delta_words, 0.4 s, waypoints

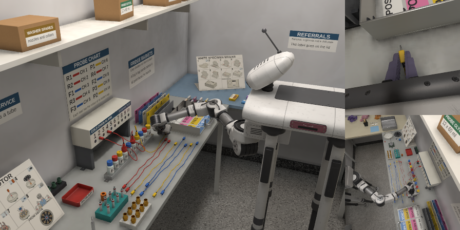R -40 1068 1988, 26 71 66, 93 0 -37, 11. Base. Camera 1934, 0 43 90, 100 0 0

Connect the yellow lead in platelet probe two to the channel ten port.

R left 29 up 102 near 19 ccw 27 close 11 B500500500
